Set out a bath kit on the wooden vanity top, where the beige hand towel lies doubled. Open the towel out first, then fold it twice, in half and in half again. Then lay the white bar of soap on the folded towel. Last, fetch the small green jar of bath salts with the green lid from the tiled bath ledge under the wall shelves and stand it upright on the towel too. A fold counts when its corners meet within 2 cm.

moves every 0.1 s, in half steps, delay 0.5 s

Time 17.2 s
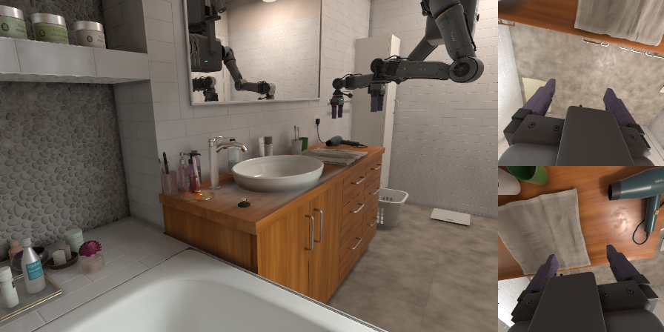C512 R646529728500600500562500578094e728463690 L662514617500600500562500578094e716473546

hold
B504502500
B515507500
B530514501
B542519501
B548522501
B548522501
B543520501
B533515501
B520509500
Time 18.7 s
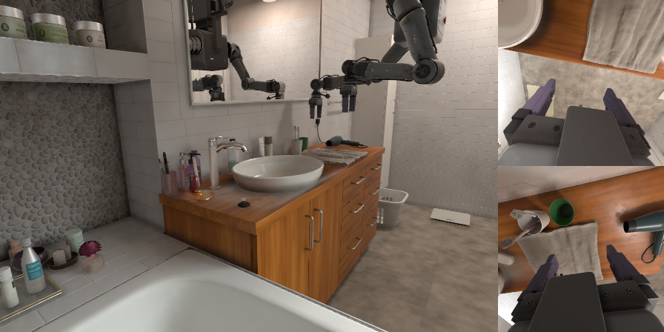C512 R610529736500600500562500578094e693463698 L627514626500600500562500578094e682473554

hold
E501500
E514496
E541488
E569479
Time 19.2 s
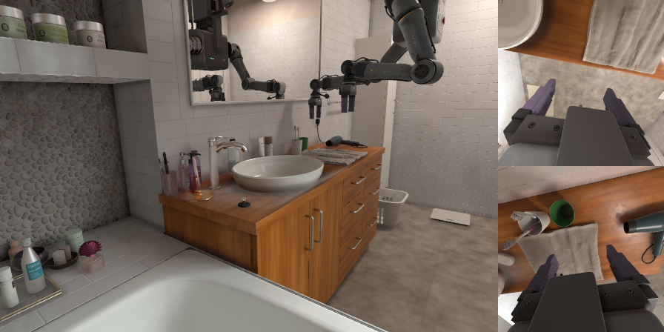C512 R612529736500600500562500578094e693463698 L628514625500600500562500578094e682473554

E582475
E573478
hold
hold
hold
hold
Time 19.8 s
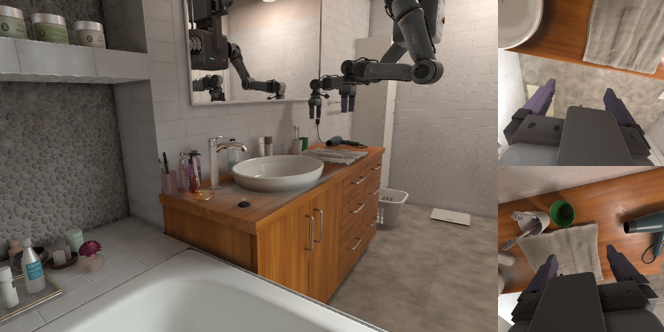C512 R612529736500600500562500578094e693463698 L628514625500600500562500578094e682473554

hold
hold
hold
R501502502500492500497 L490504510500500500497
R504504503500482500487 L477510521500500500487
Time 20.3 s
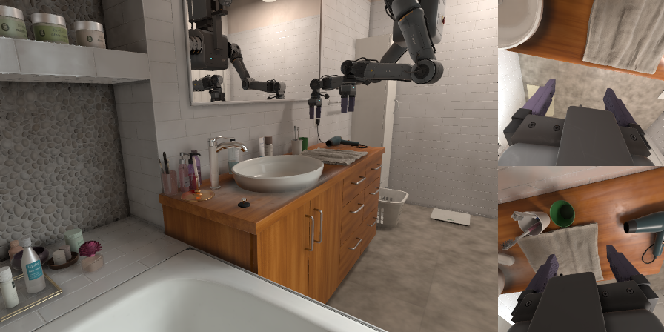C512 R612529736500600500562500578094e693463698 L628514625500600500562500578094e682473554

R507508508500470500500 L460518540
R509512509500458500479 L447524554500502500484
R510512510500452500500 L438528563500506500500
R510512510500450500496 L436530562500512500495
R509514509500450500500 L436528562501528502500
R509512509500452500496 L438526561501544502496
R509510509500454500500 L441526559500556500500
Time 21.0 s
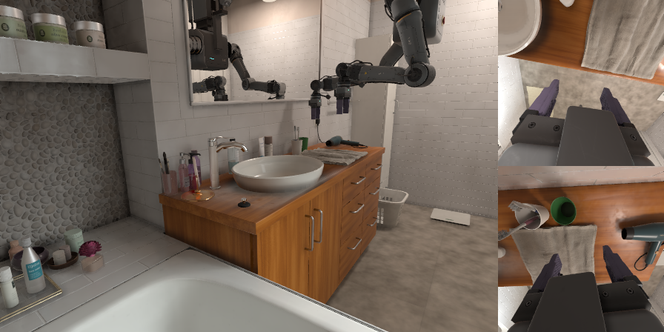C512 R613531738500600500539500592070e694464699 L618519635500600500563500578071e675477564

R509512509500454500496 L442526556500564500496
R509512509500454500500 L442526556503566501500
R510512510500454500496 L442526556501564502496
R509512509500454500500 L443526558500566500500
R509512509499454498496 L442526556500566500496
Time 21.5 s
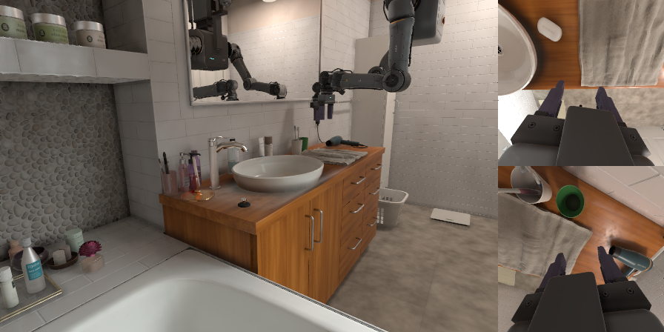C512 R616534740500600500498500600062e696464703 L602526650500600499584500554062e662479583

R509512509499456498500 L442526556501566502500
R507510510498456501496 L442526556501564502496
R508510507498456501500 L445524555502562499500
R509510509500460500500 L450522550502558499500
R507508508500470500500 L463518536500544500500
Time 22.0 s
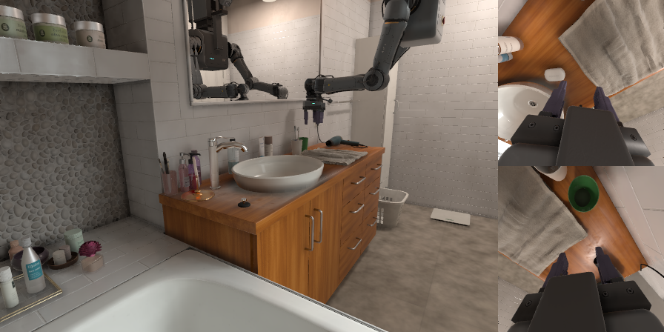C512 R618537742500600500454500589050e697462707 L586534666500600500600499494050e645476599

R504504503500480500500 L476512522500528500500
R503504501500490500500 L490506510
L497502504501502502500
hold
L502500499500500500500
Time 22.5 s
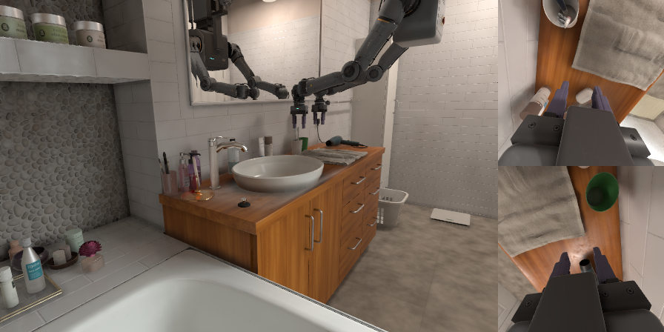C512 R620540745500600500423500564046e697460712 L572540681500600500580499440046e625464612

hold
hold
R500508500e500508500 L500508500e500508500
R500520500e500522500 L500520500e500520500
R502534499e502536499 L500534500e500534500
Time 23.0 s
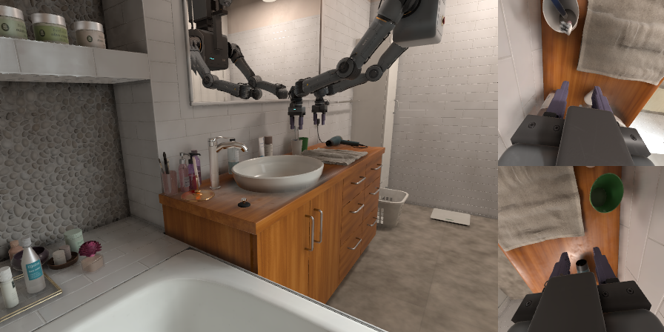C512 R621541745500600500422500562046e697460713 L571541682500600500578500438046e622462614

R502546499e500540500 L500546500e498538501
R500552500e496538502 L500552500e496538502
R498546501e498538501 L500546500e498538501
R498538501e500540500 L498540501e500540500
R500536500e500542500 L500538500e502542499
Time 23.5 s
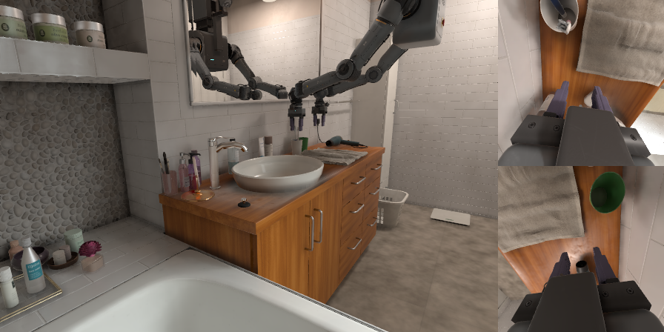C512 R621545745500600500422500562046e697464713 L571545682500600500578500438046e622466614

R500542500e500542500 L500540500e500542500
R500544500e500540500 L500542500e500540500
R500538500e500540500 L500540500e500540500
R500536500e500540500 L500538500e502542499
R500538500e500542500 L500538500e502542499
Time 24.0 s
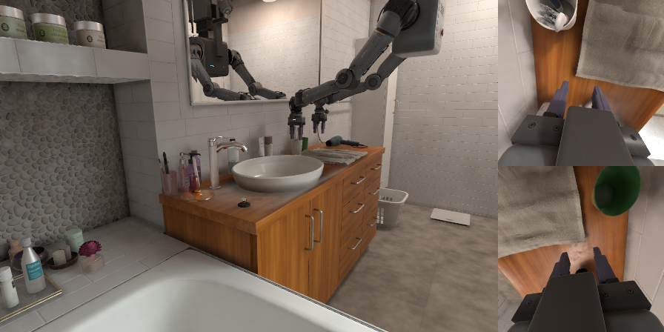C512 R621559745500600500422500562046e697475713 L571559682500600500578500438046e622477614

R500534500e502544499 L500534500e502542499
R500522500e503536496 L500522500e504536498
Le502518499
hold
hold
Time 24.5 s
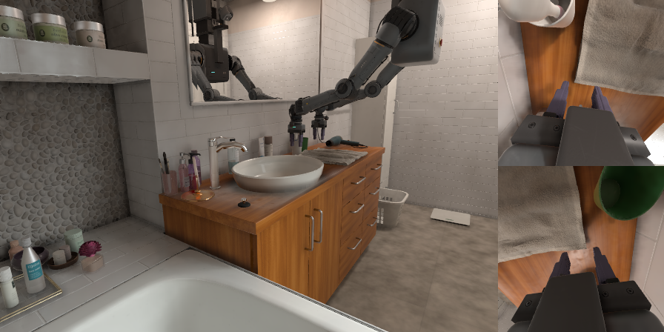C512 R621569745500600500422500562046e697486713 L571569682500600500578500438046e622488614

hold
hold
R500514500500500500497 L500512500500500500497
R498528501500500500495 L498526501500500500496
R499540503 L499542503
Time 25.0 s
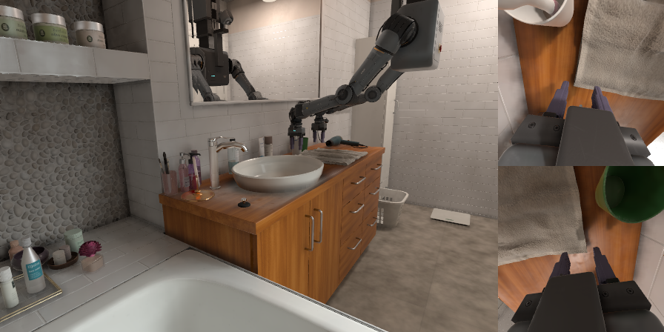C512 R621571745500600500422500562046e697491712 L571571682500600500578500438046e622493614

R499548503 L497550504
R499546503 L497546504
R499538503 L498536501
R498530501 L498530501
R499526498 L500526500
R500522500 L500520500
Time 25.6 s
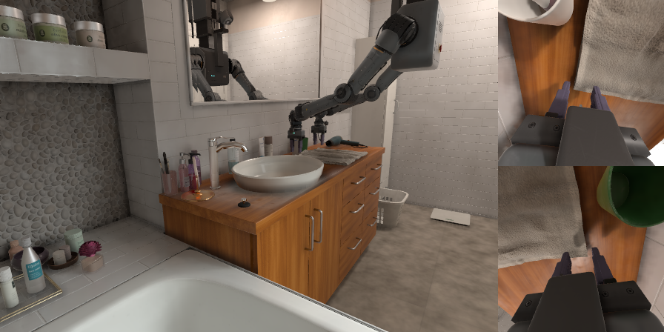C512 R621580745500600500422500562041e694488714 L570580682500600500578500438042e620490617

R505526497 L503524496
L503526494501500502497
L505524493
hold
hold
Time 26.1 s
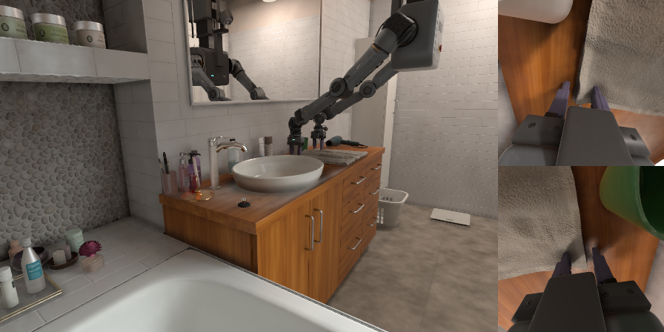C512 R620586746501600500422501562042e686482714 L570586683501600500578499437043e617482624

hold
hold
R505516497 L504516495
R507508496 L504508495
R505500497 L504500495
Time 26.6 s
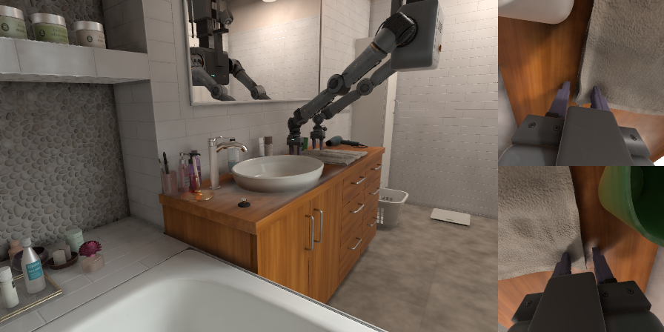C512 R620586746502600499422502562042e685480714 L570586683502600498578497437041e616480626

R505494497502500504460 L503494496504500503460
R504496498501500502460 L503494496
hold
hold
hold
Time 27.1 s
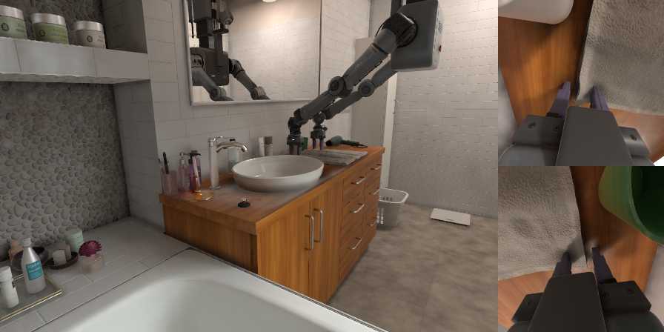C512 R620585746501600499422501562041e688484714 L570585683501600499578499437040e617484623

R500500500
hold
hold
hold
hold
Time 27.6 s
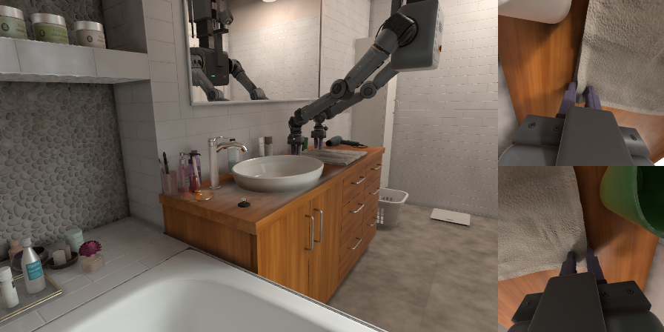C512 R621585745500600500422500562005e690485714 L570584682500600500578500437005e618487620

hold
Le517512498
R500500500 Le530520500
L502502499e531518503
Le527512508
Le523506513
Le519498519
Le517494523
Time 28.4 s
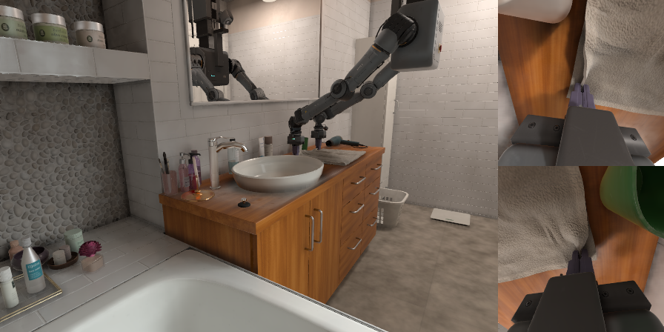C512 R620584745500600500422500562005e690485714 L570584682501600500578500437004e621488620

Le511488524
Le505482527
Le500478530
Re507510492
Re514522479
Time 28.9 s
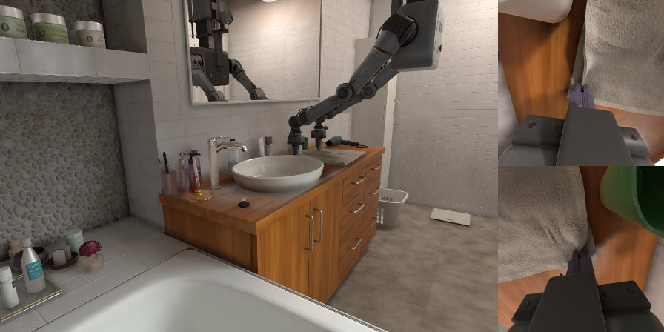C512 R621584745500600500422500562005e690485714 L570584682501600501578500437004e627489624

Re513526473
Re509522470
Re502516470
Re498510471
Re493506474
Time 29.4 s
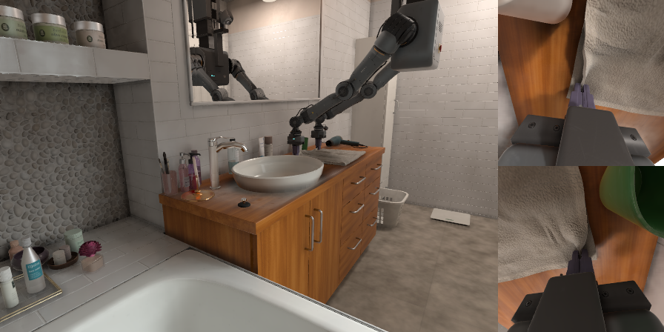C512 R621584745500600499422500562005e691487712 L570584682501600500578500437004e627486629

Re487500475
Re481494478
Re477488483
Re473484487
R502500499e477486487 L502500499
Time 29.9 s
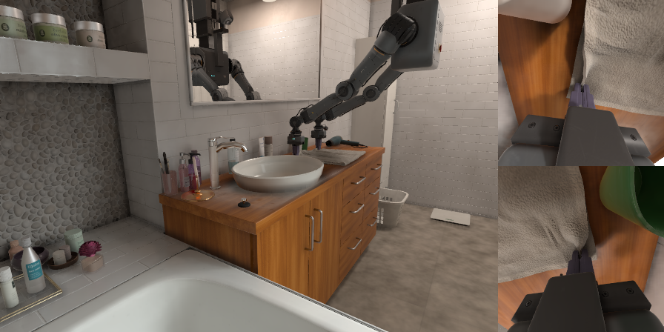C512 R621584745500600499422500562005e692491705 L570584682500600500578500437004e627486629

R506494494e498504483 L508494493
R517484489e521524471 L516484487e535528485
R533472477 L530472475e555542472
R544460467 L543460466498500501500
R554448457 L553448455
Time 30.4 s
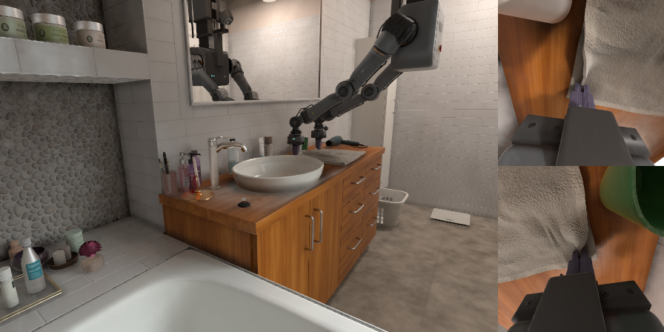C512 R621585745500600499422500562005e686489700 L570584682500600500578500437004e627487629

R559440454 L557440453
R561434453 L559434450
R563432452 L561432449
R565434451 L561434449
R565434451 L563436448
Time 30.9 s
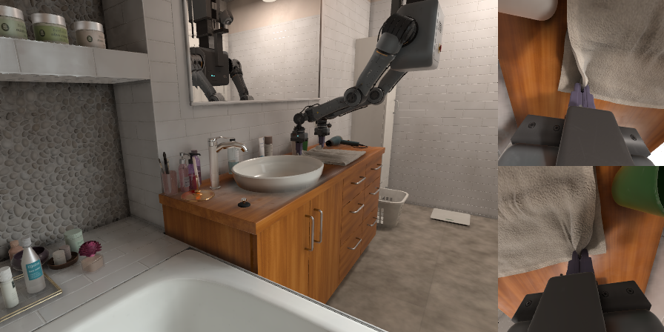C512 R628577740500600500422500562005e700500689 L578577676500600500578500437004e642499618

R566434453 L563436448
R569438451e585494552 L564438445
R572446448 L566444441
R573456447 L569456438e474484414
R580468443 L572468436e479482416
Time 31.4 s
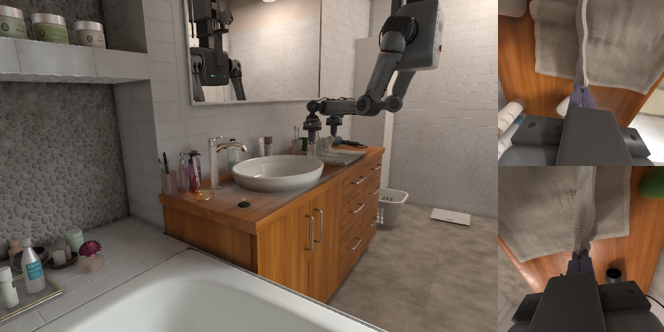C512 R647556725499600500422499562005e726508694 L596556661499600500578501437004e640507590

R584476441 L575476432e488480418
R584478441 L577478431e493476420
R583482439 L577482431e497472422
R581494440 L576492434e500470425
R581506440 L577506436e505470429
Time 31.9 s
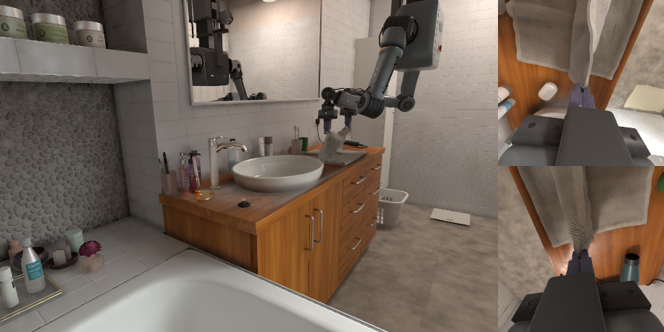C512 R664543712499600500422500562005e749505704 L613543647500600500578500437004e633504566

R579518439500500500500 L576520438e511470433
R577530440 L576530438e516470437
R577536440 L576534438e513468441
R576536438 L576536438e510466447
R576536438 L577536440e502466453
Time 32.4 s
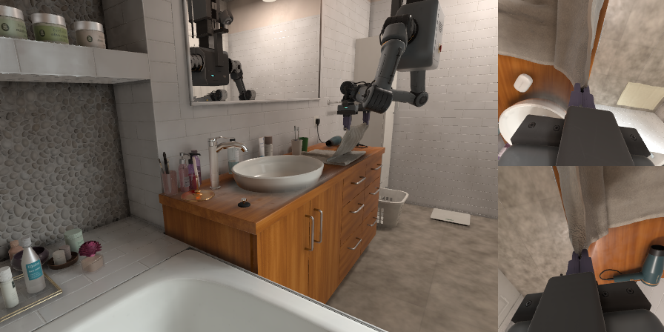C512 R690540694500600500422500562005e772497708 L636539626500600500578500437004e632496544

R575536441 L575536441502500499500e492466464
R570536444 L570536444
R564536445e485474556 L565536449
R559542450e461492558 L561542453e445488521
R555548454e464510531 L559548457e452504537
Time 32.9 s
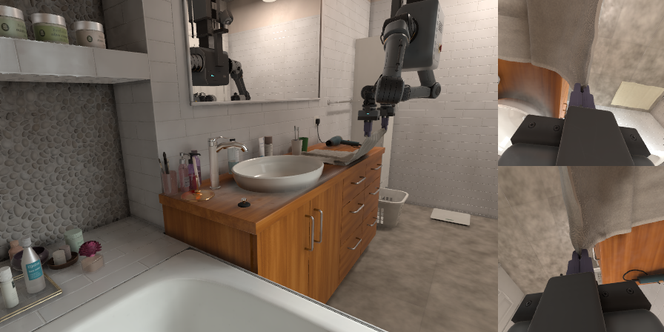C512 R709548678500600500422500562005e788485710 L655548611500600499578500437004e634487529

R554550453e481516499 L556550456e485518531
R557552453 L558552455e513520516
R556554456 L554554457
R551554459 L551554459
R549550460 L549552460
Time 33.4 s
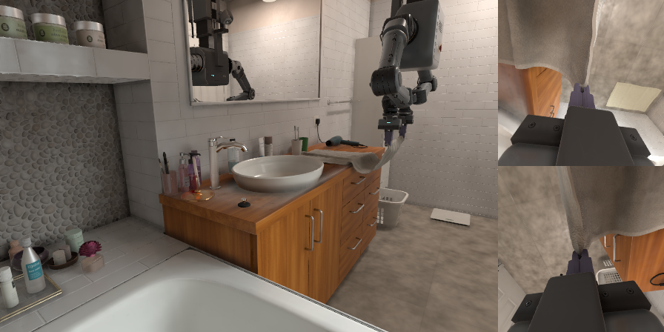C512 R728561663499600500422499562005e784481722 L675561596500600500578501437004e624483531

R546546464 L546546464
R536536474e513506473 L535534472
R523522483 L523522483
R511510492 L510512493
hold
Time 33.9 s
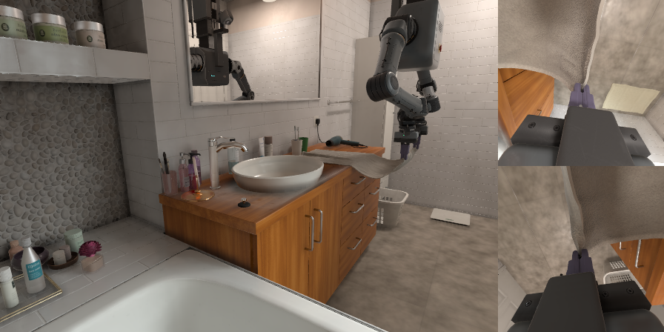C512 R742574652500600500422500562005e786485715 L688574585500600500578500437004e630488532

hold
hold
hold
R489490508 L489490508
R476478518 L475478516
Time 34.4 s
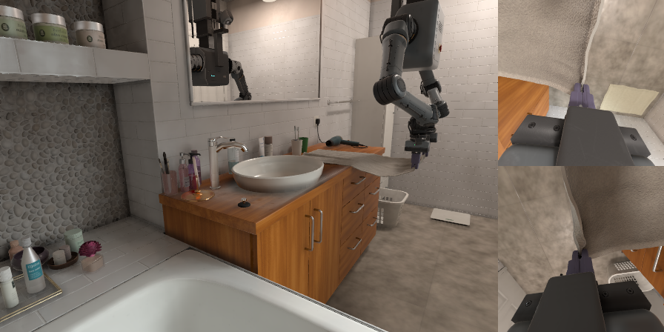C512 R749581646500600500422500562005e788486711 L695581579500600500578500437004e634490532

R455464531 L454464529
R440452541 L440452541
R431444549 L431444549
R431442549 L431442549
R441452539 L444452539e486466474
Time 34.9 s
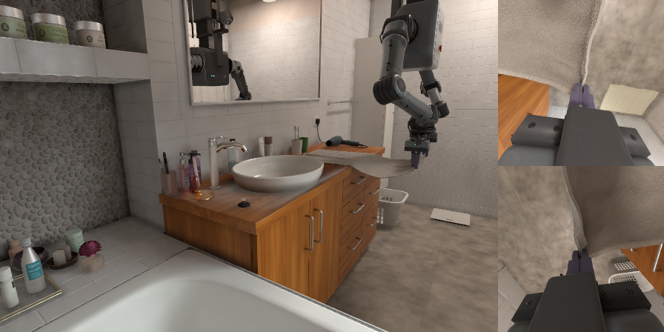C512 R747579648500600500422500562005e787485712 L693579581500600500578500437004e632488532

R458464527 L459464529e509472466
R465470524 L466470525e541480455
R466472525 L467472527e574488448
R462472527e531496465 L460472531e601498455
R458470532e528504455 L451470531e609506471
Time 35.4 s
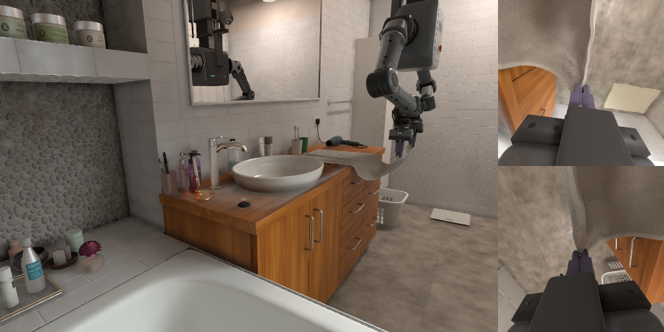C512 R731565659500600500422500562005e785482720 L677565592500600500578500437004e625480527

R457470535e516512457 L449470532e599514490
R447470540e502522458 L440468540e593526511
R432466555e484536454 L424466553e586546537
R422462562e466546459 L419464560e564562563
R421462563e449550473 L417464565e528568578
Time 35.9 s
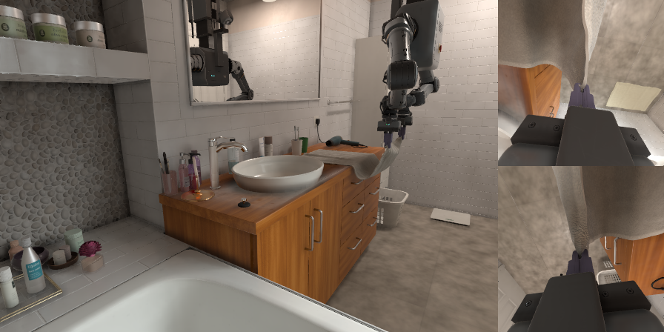C512 R719556667500600500422500562005e791482713 L666556600501600500578499437004e648478515

R418464567 L415464566e503568585
R419466564 L417464565e488562591
R421474563 L421472563e476556595
R421486563 L421486563e472548595
R421504563 L421504563
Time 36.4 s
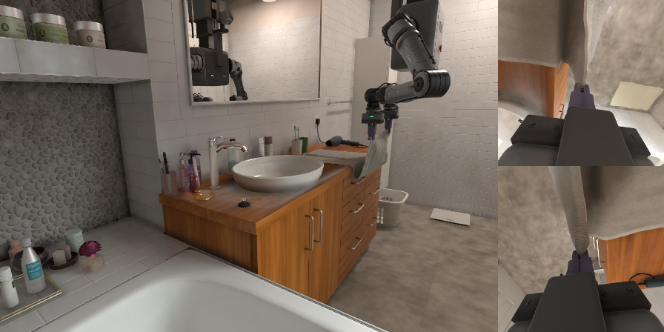C512 R703547680500600499422500562005e785492701 L650547612501600500578499437004e669491528

R419520564 L421520563
R421530563 L421530563
R421534563 L421534563
R421536563 L421536563
R422536562 L421536563
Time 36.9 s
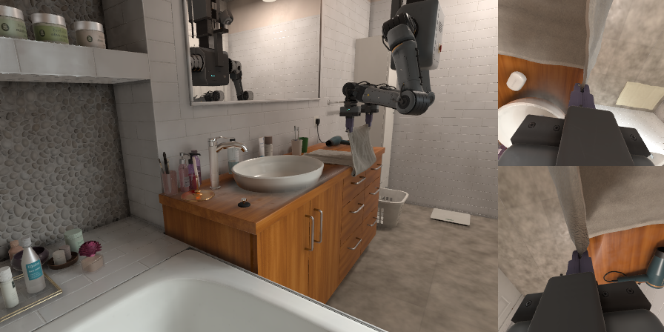C512 R679541699500600500422500562005e763504698 L625541632501600500578499437004e663506554

R425540559 L423538560
R430544556 L429542554
R435548551 L436548550
R441550550 L442550548
R444552548 L442552545
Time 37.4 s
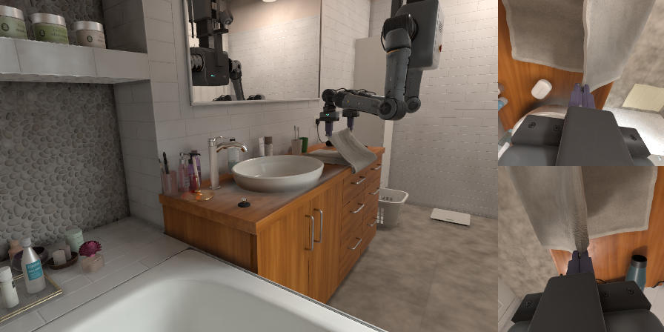C512 R657551717500600499422501562005e739509693 L603551650501600500578499437004e655510578

R443554547 L442554545
R445552546 L443552542
R447550545e421464513 L445548541
R456542537e432464517 L457540534
R470528525 L470528525
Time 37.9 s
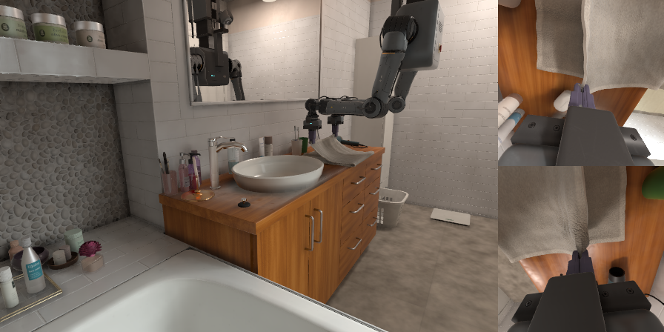C512 R641562730500600499422501562005e716507689 L587562663501600500578499437004e646507598

R485516515 L483518511
hold
L500502500
hold
R501502502
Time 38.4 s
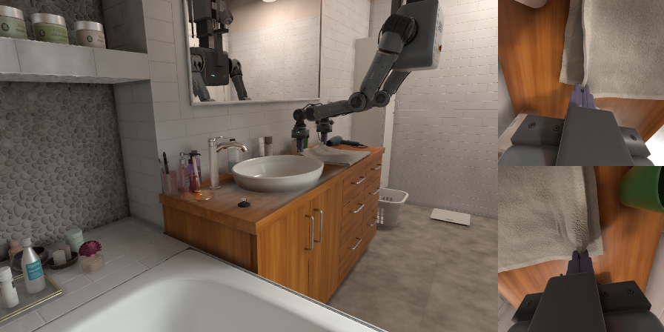C512 R626576741500600499422500562005e697498693 L573576674501600500578500437004e635499613

hold
R500500500
R499500503 L498502501
R498506508 L496506502
R494512515 L492510507
